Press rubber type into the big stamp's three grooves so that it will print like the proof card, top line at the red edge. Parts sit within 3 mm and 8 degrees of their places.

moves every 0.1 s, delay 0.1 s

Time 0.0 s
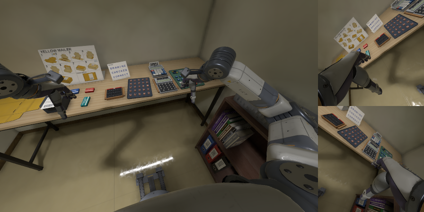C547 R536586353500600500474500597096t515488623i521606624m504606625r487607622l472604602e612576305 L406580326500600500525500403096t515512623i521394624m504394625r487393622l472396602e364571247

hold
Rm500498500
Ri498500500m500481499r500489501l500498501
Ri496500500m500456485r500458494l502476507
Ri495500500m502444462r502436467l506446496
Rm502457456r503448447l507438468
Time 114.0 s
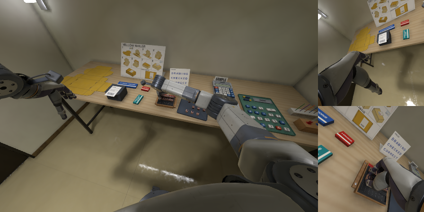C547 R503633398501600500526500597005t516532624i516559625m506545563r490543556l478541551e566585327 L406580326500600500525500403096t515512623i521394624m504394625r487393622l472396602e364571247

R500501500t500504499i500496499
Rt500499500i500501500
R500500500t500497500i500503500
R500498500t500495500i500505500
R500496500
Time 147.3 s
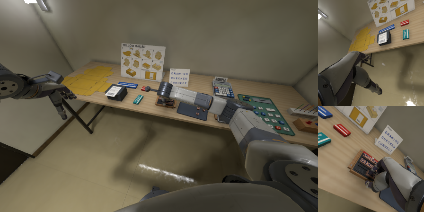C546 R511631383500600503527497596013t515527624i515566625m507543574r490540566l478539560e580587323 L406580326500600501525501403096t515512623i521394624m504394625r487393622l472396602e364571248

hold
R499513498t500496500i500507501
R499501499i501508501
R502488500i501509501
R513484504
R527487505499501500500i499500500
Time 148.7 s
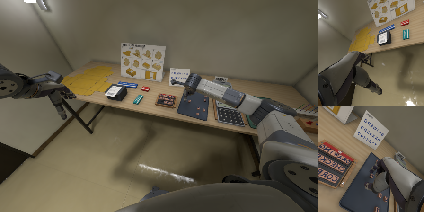C547 R553626390500600500531500595020t515523624i515571626m507543574r490540566l478539560e608577308 L406580326500600500525500403096t515512623i521394624m504394625r487393622l472396602e364571247

R555506512500502500500
R554510512
R552514511500501500500
R547516509500501500500
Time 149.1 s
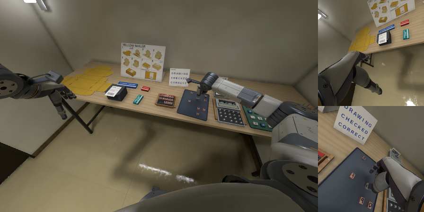C547 R576629394500600500532500595020t515523624i515571626m507543574r490540566l478539560e616574301 L406580326500600500525500403096t515512623i521394624m504394625r487393622l472396602e364571247

R534514507
R522511504500501500500
R510505502
hold
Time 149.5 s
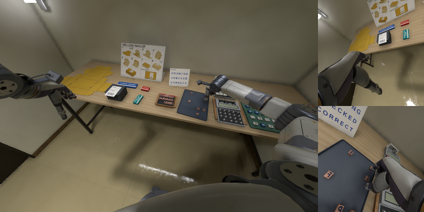C547 R589634397500600499533501594020t515523624i515571626m507543574r490540566l478539560e617574299 L406580326500600500525500403096t515512623i521394624m504394625r487393622l472396602e364571247

hold
hold
hold
R499508500t500505500i500493500
R499514500500501500500
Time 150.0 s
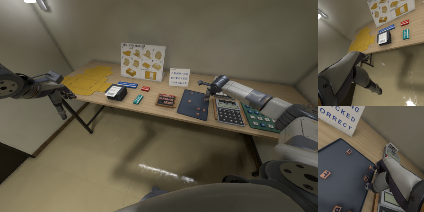C547 R589635397500600500533500594018t515523624i515570626m507543574r490540566l478539560e617574299 L406580326500600500525500403096t515512623i521394624m504394625r487393622l472396602e364571247

R500514500i501493500
R501509500t500504500i501493500
R500504500t500504500i501493500
Rt500504500i501493500
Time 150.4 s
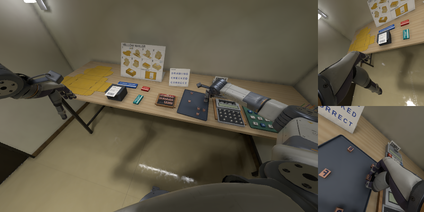C547 R589639397500600500534500594008t515529624i516561626m507543574r490540566l478539560e617576300 L406580326500600500525500403096t515512623i521394624m504394625r487393622l472396602e364571247

Rt500504500i501492499
Rt500503499i501493498
Rt501509497i502488495m500500498r500500498l501501498
R500500500t502516495i503483493m500500497r500500497
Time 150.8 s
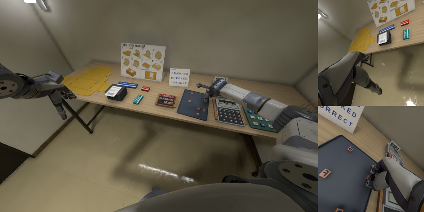C547 R589639397500600500534500594006t515530624i516558626m507543573r490540565l479539559e616576300 L406580326500600500525500403096t515512623i521394624m504394625r487393622l472396602e364571247

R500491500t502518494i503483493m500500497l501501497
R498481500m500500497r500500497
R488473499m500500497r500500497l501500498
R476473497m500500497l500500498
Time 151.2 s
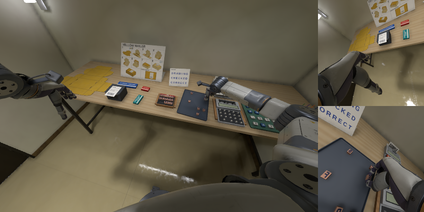C547 R587633397500600500534500594005t515531624i517558625m507543570r490540562l479540556e617574300 L406580326500600500525500403096t515512623i521394624m504394625r487393622l472396602e364571247

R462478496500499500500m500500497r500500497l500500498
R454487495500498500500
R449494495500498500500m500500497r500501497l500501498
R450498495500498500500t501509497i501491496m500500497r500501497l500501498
